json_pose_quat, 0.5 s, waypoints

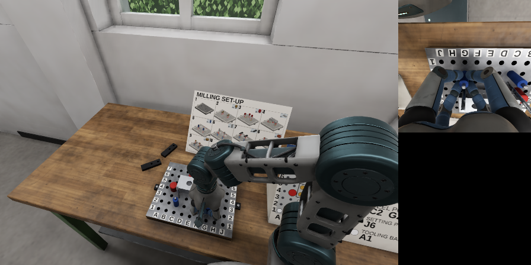R 306 225 924, 5 -5 -100, 70 71 0, 14, tips 0 -17 157, 16 0 157, 0 16 157, -17 0 157. Base. Head 14 43. Camera 20 184 1553, 71 18 -68, 25 -97 0
{"arm": {"position": [0.306, 0.225, 0.924], "rotation": [0.034, 0.379, 0.925, -0.012], "gripper": 0.014, "thumb": [0.000, -0.017, 0.157], "index": [0.016, 0.000, 0.157], "middle": [0.000, 0.016, 0.157], "ring": [-0.017, 0.000, 0.157]}, "base": [0.000, 0.000, 0.000], "head": [0.249, 0.751]}

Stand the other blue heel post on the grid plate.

{"arm": {"position": [0.306, 0.225, 0.918], "gripper": 0.019, "thumb": [0.000, -0.021, 0.157], "index": [0.020, 0.000, 0.158], "middle": [0.000, 0.019, 0.157], "ring": [-0.020, 0.000, 0.157]}, "head": [0.247, 0.752]}
